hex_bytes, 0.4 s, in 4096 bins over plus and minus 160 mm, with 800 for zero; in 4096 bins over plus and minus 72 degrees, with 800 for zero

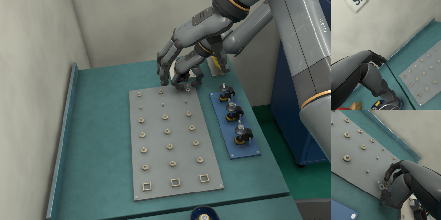R 15 736 944, -1 100 -1, -100 -1 -8, 13, tips 17 26 108, 26 67 109, 6 44 75, -13 40 66. L 26 385 550, 0 100 0, 100 0 -1, 96, tips 17 13 122, 29 -106 123, 6 -107 125, -18 -107 121. Camera 753, -6 66 75, 100 8 0

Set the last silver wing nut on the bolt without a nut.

80B80188F800800800DCB800800800800800800800800800800800800800800800800800800000800800800800800800800800800800800800
